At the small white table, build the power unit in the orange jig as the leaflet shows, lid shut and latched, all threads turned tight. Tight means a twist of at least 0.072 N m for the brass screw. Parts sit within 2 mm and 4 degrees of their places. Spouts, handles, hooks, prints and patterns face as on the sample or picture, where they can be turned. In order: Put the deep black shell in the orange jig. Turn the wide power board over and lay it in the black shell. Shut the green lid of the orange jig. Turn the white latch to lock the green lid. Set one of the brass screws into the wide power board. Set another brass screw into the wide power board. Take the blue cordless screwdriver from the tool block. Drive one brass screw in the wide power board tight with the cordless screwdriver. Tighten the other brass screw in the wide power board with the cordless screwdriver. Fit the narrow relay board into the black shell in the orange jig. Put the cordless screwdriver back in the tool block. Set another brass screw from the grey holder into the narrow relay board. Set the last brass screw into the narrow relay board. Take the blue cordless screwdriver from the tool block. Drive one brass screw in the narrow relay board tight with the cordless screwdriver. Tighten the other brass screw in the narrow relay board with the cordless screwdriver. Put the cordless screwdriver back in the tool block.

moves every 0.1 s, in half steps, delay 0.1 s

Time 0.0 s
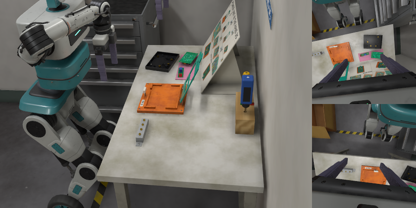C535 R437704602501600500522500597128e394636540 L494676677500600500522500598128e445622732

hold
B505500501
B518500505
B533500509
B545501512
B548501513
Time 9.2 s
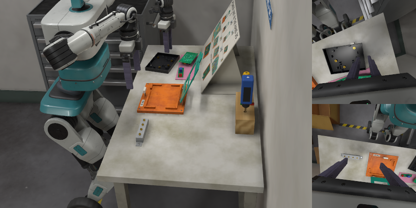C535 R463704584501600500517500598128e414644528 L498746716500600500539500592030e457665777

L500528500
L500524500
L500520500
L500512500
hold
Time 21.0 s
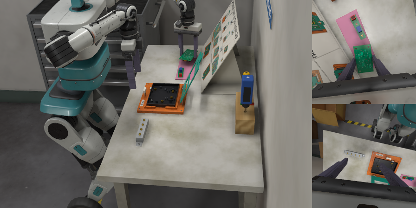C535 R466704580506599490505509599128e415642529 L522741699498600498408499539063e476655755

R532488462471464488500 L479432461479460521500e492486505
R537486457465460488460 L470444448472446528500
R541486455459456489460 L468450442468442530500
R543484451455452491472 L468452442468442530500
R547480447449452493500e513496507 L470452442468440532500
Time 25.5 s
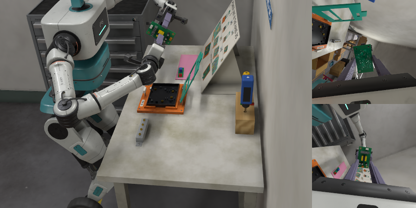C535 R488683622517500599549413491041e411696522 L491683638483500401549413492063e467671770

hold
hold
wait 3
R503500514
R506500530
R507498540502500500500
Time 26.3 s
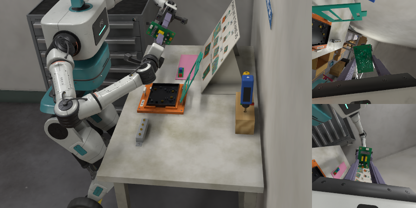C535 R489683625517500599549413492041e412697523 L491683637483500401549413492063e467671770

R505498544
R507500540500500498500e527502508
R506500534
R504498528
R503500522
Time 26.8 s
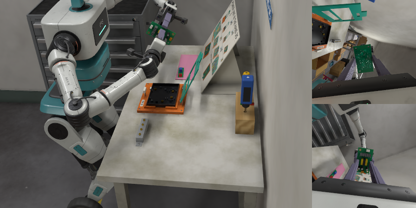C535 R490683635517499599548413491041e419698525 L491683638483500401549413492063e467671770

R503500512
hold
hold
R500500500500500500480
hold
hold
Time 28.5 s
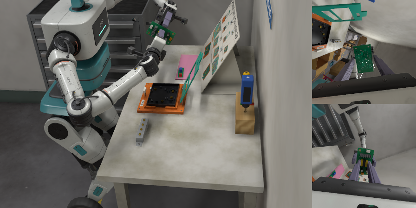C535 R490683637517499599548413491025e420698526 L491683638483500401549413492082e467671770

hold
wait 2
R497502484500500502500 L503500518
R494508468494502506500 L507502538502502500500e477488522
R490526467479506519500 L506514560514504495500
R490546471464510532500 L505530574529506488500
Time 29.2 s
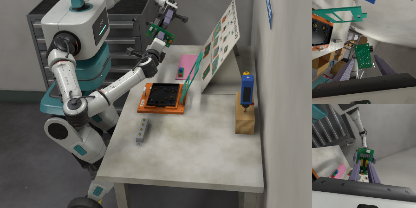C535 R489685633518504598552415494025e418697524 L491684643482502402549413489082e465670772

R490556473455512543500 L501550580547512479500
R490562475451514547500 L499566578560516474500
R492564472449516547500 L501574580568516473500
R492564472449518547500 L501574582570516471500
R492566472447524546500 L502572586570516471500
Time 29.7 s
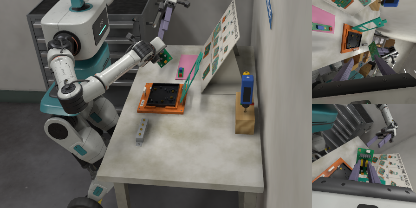C535 R487703624517558579585450518025e420679522 L491702668478559422524426437082e456656776

R492568474447528540500 L504568588568516471500e503466486
R492566474446532534500 L506566590568516471500e509472481
R490566477444536530500e567450538 L506564590568516471500e512466475
R490566477444538528500e573450549 L506556584564514474500e516474475
R492566476446538526500 L505546576559512476500e518478475
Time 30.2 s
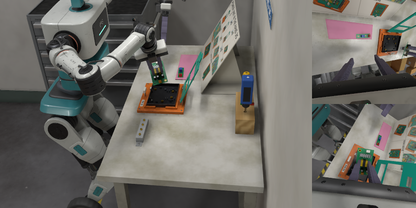C535 R485720618512592539598484508025e433669529 L492718690489595471501471404082e457649772

R494562476449536523500 L506534556543510481500e514478475
R495556480457532521500 L504520536527508488500
R495546488475520512500 L501510518514504495500
R498536496490508505500
R498520498
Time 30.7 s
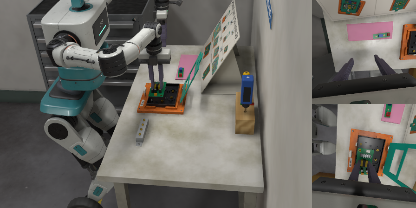C535 R483736613500600500599500483025e451664545 L493724701500600500492500400082e460645767

hold
R500500502
hold
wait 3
R501506510
R503514520
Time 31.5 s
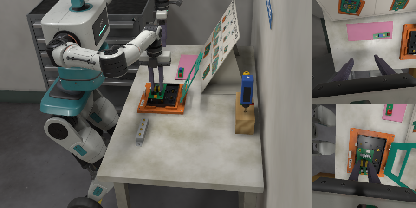C535 R483737613500600500599500483025e452665545 L493724701500600500492500400082e460645767

R506520524498498500500
R506520524
R503520516
R500518506
R500516502
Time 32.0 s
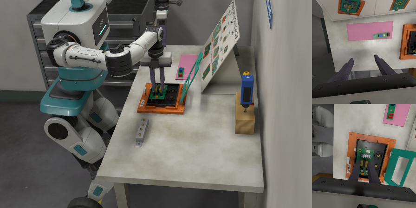C535 R484742619500600499599500484025e456667550 L493724701500600500492500400082e460645767

R500512502
R500506500
hold
hold
R500500500
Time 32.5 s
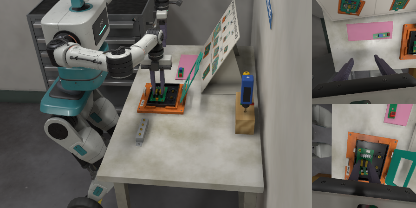C535 R484744619500600500599500484025e456668550 L493724701500600500492500400082e460645767

hold
R500504500
R500506500
hold
R500504500
hold
hold
R500500500500500500500
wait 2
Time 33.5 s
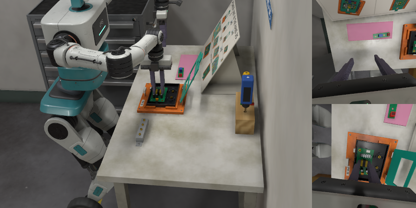C535 R484745619501600500599499484025e456668550 L493724701500600500492500400082e460645767

hold
R500500500500500500513
hold
hold
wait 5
R500484500500498500520
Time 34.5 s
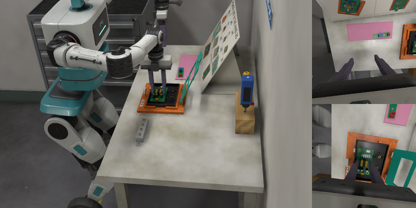C535 R484745619500600500599500484038e456668550 L493724701500600500492500400082e460645767

R506466498500494500500
R524448494498474498500
R546436491494450496500
R559432490494434496500
R563432488494426496500
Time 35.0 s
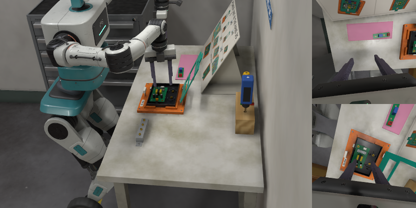C535 R493730617503600497598498518058e456662552 L493724701500600500492500400082e460645767

R567432488492424495500
R567432488491424493500
R567434488491424493500
R567434490491424493500
R567434490491424493500
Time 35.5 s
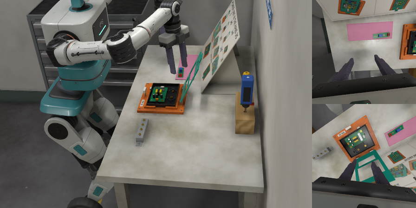C535 R510713614510599495567497574058e458657557 L493724701500600500492500400082e460645767

R567434490494426494500
R565450488494438494500
R563468488494454494500
R553488490496476496500
R538502495
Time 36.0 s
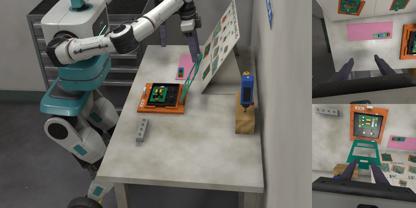C535 R528700611517599497517500598058e461653565 L493724701500600500492500400082e460645767

R520506497500498498500
hold
hold
hold
R500500500500500500484
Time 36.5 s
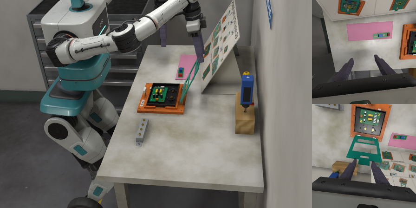C535 R531700611517598497516500599058e462653568 L493724701500600500492500400082e460645767

hold
hold
hold
hold
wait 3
R484494503
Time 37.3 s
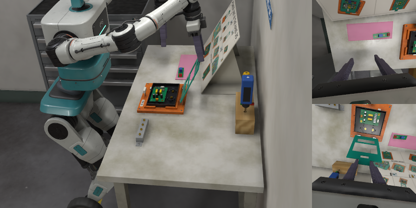C535 R531700611517598497516500599044e462653568 L493724701500600500492500400082e460645767

R464488506
R439482512e480482469
R417482516
R403490518
R397500521
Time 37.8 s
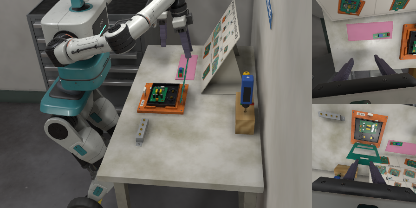C535 R513696614519598497516500599044e456649558 L493724701500600500492500400082e460645767

R395512521
R395524521
R399538519e482504473
R405548518e487508479
R411560518e493516482
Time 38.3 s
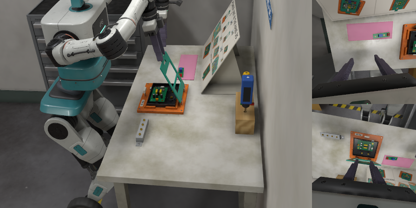C535 R488702618519598497516500599044e451649551 L493724701500600500492500400082e460645767

R419570515502502504500e497520486
R429578513
R439586512
R451592509
R460592507
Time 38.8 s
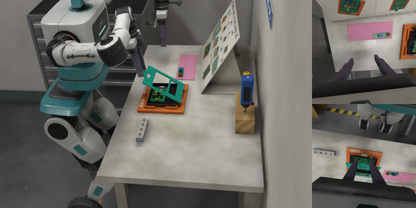C535 R467723621518598497516500599044e451655548 L493724701500600500492500400082e460645767

R474580506
R484564503
R492544503
R496528500
R498520500e502506504
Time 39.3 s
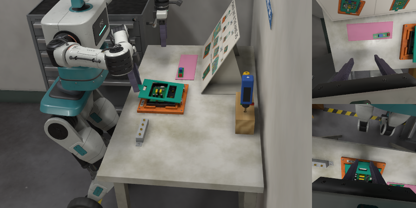C535 R462741622518598497516500599044e455666550 L493724701500600500492500400082e460645767

R498516500
R498512500
R500510500
R500508500
R500508500
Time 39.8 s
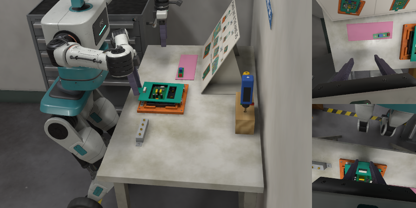C535 R462744622518598497516500599044e456667550 L493724701500600500492500400082e460644767

R500508500
R500508500
R500508500
R500508500
hold
hold
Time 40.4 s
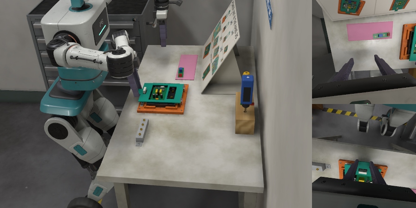C535 R462746622518598497516500599044e456668550 L493724701500600500492500400082e460644767

R500500500500500500500
hold
hold
hold
R500500500500500500510
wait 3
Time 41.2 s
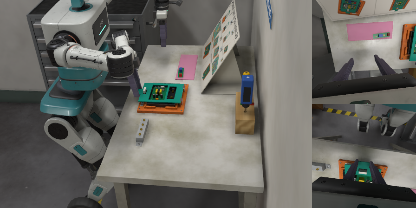C535 R462746622518598497516500599054e456668550 L493724701500600500492500400082e460644767

hold
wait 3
R500490500500500502500
R504482500500500504500
R518484497503500510500
R530490494503500518500
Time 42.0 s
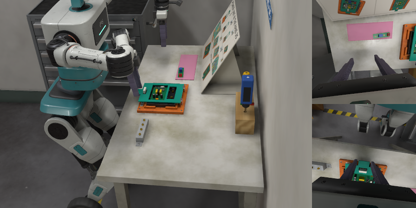C535 R462744622516599497516500599054e456667550 L493724701500600500492500400082e460644767

R532498494503500522500
R530504496503500520500
R518510497503500512500
R506514498
hold
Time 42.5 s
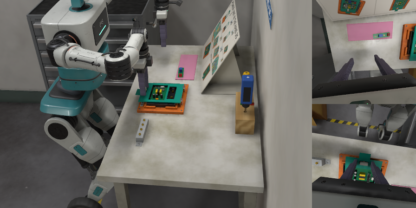C535 R469743621500600500516500599054e454669548 L493724701500600500492500400082e460644767

R500506500
hold
hold
R500498500500500500470
R500492500
R500492500
